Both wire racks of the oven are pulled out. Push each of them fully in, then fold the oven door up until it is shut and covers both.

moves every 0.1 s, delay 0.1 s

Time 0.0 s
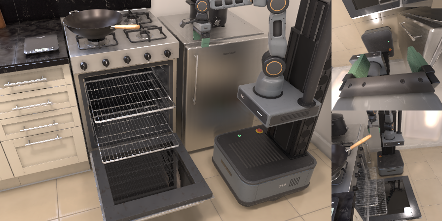C535 R547664631500600500470499595094e629606612

hold
R500501500
R500504500e500504500
R500509500e500509500
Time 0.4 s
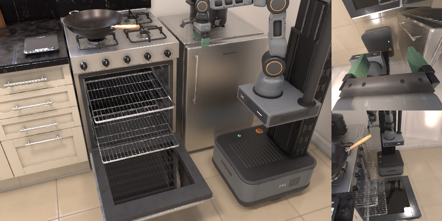C535 R547664631500600500470499595094e629606612

R500513500e500514500
R500516500e500518500
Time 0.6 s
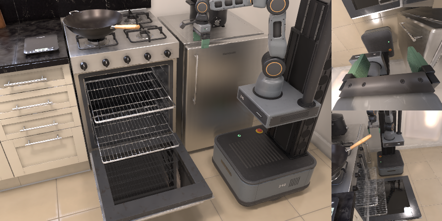C535 R547667631500600500470499595094e629609612

R500520500e500520500
R500524500e500520500
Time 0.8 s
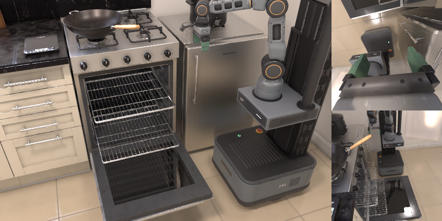C535 R547669631500600500470500595094e629611612

R500526500e499520500
R500522500e500520500
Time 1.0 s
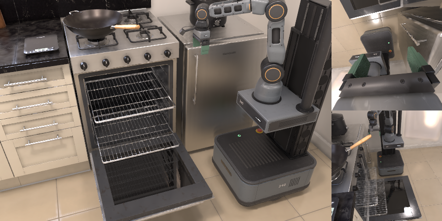C535 R547675631500600500470499595094e629616612

R500519500e500520500
R500519500e500520500
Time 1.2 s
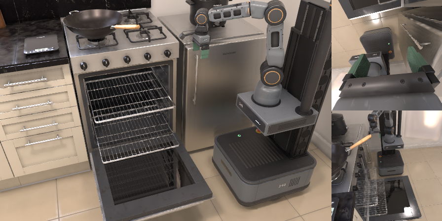C535 R547681631500600500470499595094e629623612

R500520500e500520500
R500520500e500520500
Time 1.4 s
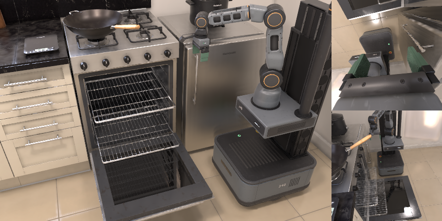C535 R547686631500600500470499595094e628627612

R500519500e500520500
R500520500e500520500
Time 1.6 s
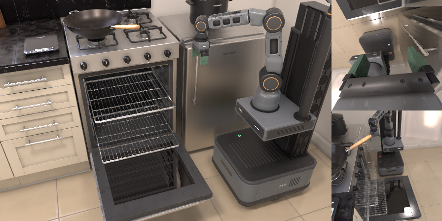C535 R547689631500600500470499595094e628629612

R500520500e500520500
R500519500e500520500
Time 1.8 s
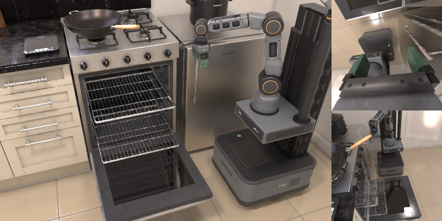C535 R547695631500600500470499595094e628636612

R500520500e500520500
R500520500e500520500
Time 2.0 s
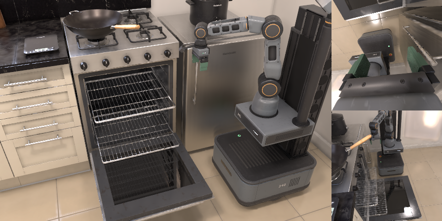C535 R547698631500600500470500595094e628638612

R500519500e500520500
R500520500e500520500
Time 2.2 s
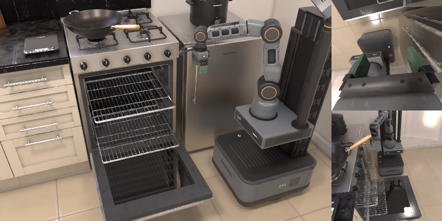C535 R547702631500600500470500595094e628643612

R500519500e500520500
R500520500e500520500
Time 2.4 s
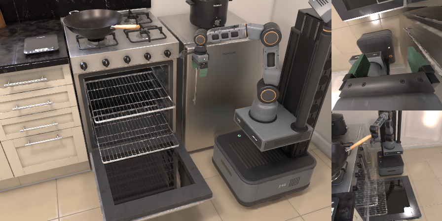C535 R547707631500600500470499595094e628647612

R500520500e500520500
R500520500e500520500
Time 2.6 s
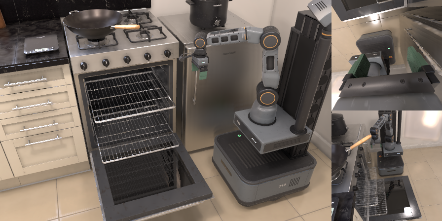C535 R547712631500600500470499595094e628654612

R500520500e500520500
R500519500e500520500
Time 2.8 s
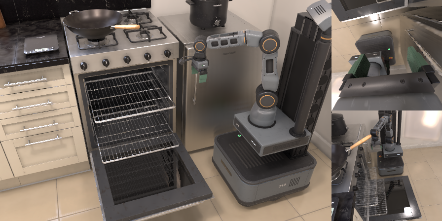C535 R547716631500600500470500595094e628656612

R500519500e500520500
R500520500e500520500
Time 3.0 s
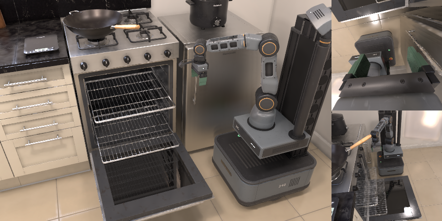C535 R547721631500600500470500595094e629663612

R500520500e500520500
R500519500e500520500
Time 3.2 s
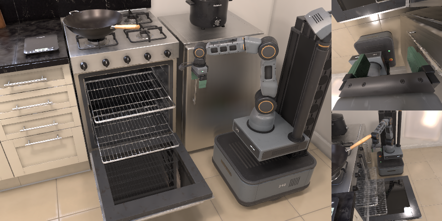C535 R547726631500600500470499595094e629667612

R500518500e500520500
R500516500e500520500
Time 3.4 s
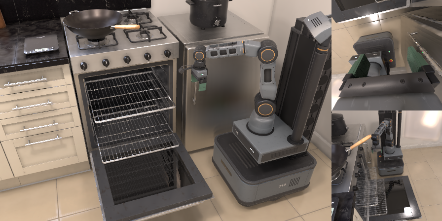C535 R547729631500600500470500595094e629669612

R500512500e500517500
R500507500e500511500
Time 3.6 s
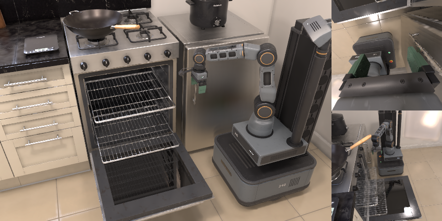C535 R547733631500600500470500595094e629676612

R500503500
hold
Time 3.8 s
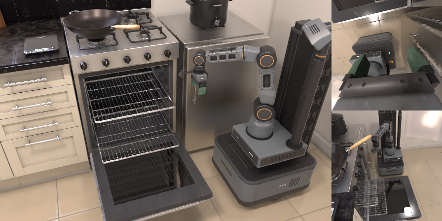C535 R547734631500600500470499595094e629677612

hold
hold
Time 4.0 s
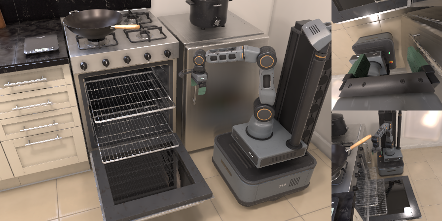C535 R547734631500600500470499595094e629677612

R489505496503499502460
R478510491507498504460
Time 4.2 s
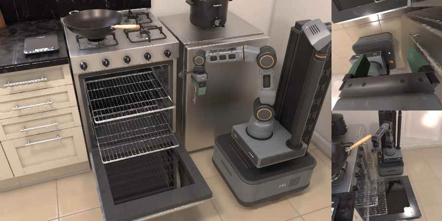C535 R545735630498600502469497595094e628677612

R469514488511497505460
R464514487513497507460
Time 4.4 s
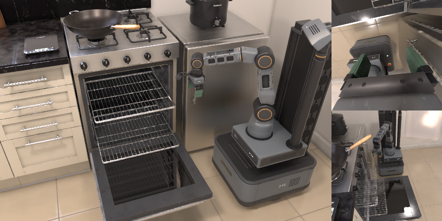C535 R538738628495599510467489594081e624677612

R464515487514496508460
R466514487515496509460
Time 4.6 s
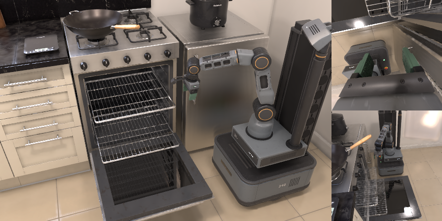C535 R530741625489597521466477591063e619678611

R468513488515496509460
R470512489515496509460
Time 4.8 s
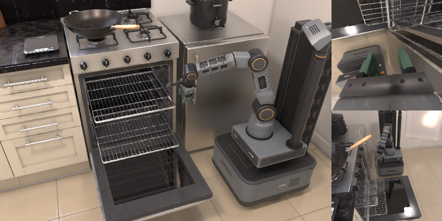C535 R525743623484594529465467588049e616679610

R470512489515496509460
R471512489515496509464
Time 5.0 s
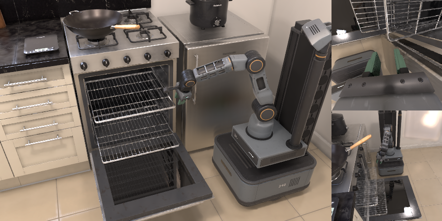C535 R518746621477589539465455582031e612680608

R471512490515496508500
R471511490515496508500
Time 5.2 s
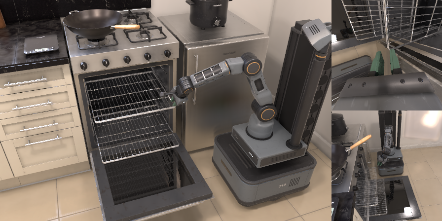C535 R511748618471583548466444575013e607682606

R471511490515495509500
R472511490515495509500
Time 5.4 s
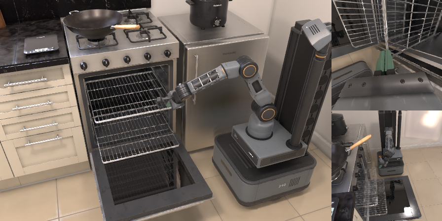C535 R503751616462572558467431565000e600686602

R470511490515496508500
R469512491515496508500
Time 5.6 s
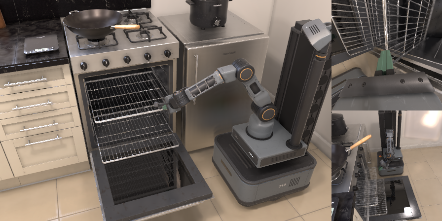C535 R498753614458565563469424558000e597688600

R468512491515496509500
R466512490515496509500
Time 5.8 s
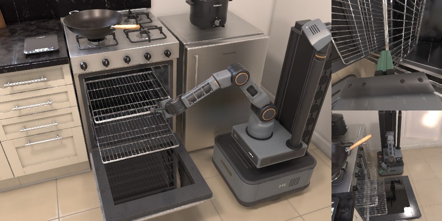C535 R489756611451552570474415545000e588696596

R463513490515496508500
R462513490514496508500
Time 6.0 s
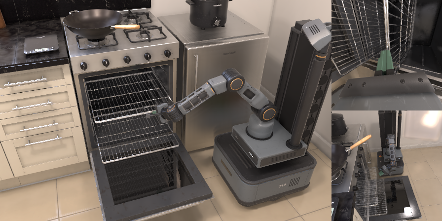C535 R481759609446541574478409534000e582703593

R467510492511497506500
R475507495508498504500
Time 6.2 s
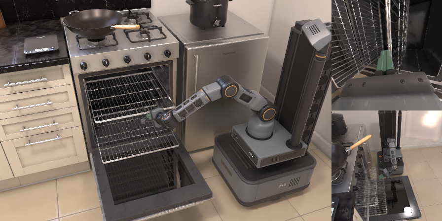C535 R473762607442532575481405526000e576711591

R487504498504499503500
hold
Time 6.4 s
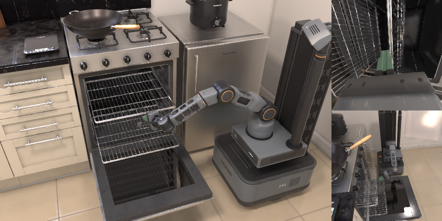C535 R470763607441528576483404522000e574715590

hold
hold
R497498509
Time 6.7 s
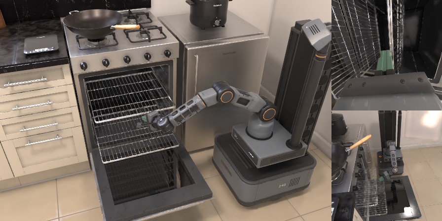C535 R470763607441528576483404522000e574715590

R493497517
R492497523
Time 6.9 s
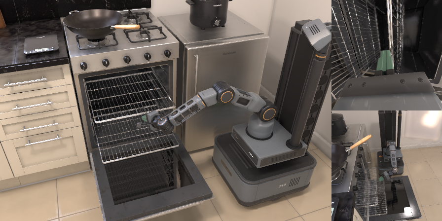C535 R469762609441528576483404522000e573715592

R491499527
R489499534
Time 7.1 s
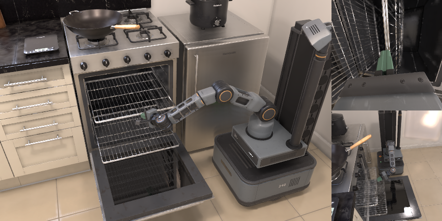C535 R467762614441528576483404522000e572715595

R487500539
R487500540
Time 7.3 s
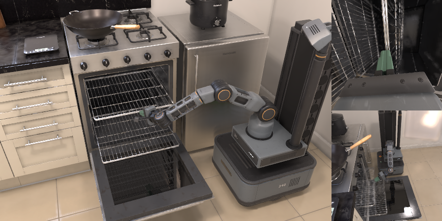C535 R466762620441528576483404522000e572715596

R487500540
R487500540
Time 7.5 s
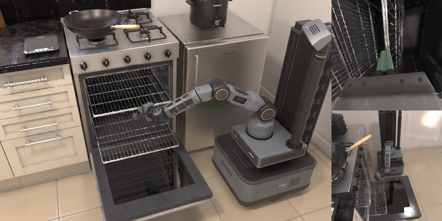C535 R462762631441528576483404522000e569718603

R487500540
R487500538
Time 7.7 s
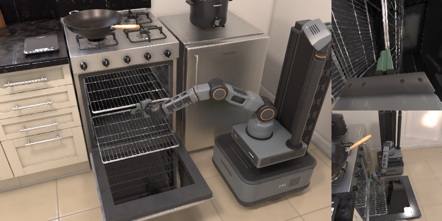C535 R460762638441528576483404522000e569719605

R488500535
R491501526
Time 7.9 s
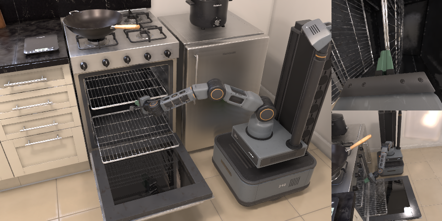C535 R457761646441528576483404522000e567722609

R494501518
R495500514
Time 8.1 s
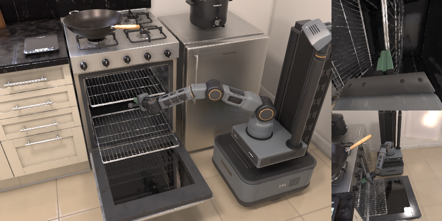C535 R455761652441528576483404522000e566725612

R496500512
R497500510
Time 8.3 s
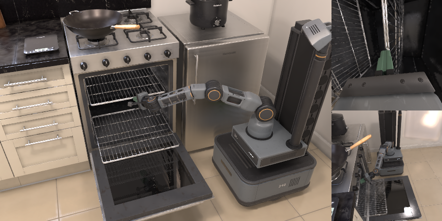C535 R454762655441528576483404522000e565726613

hold
hold
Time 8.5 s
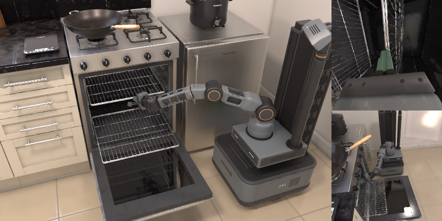C535 R454761655441528576483404522000e565727613

R501501499
R506503486
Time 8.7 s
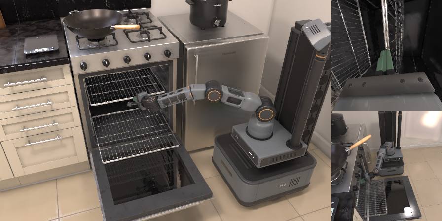C535 R454761655441528576483404522000e565726613

R513507469
R517510454
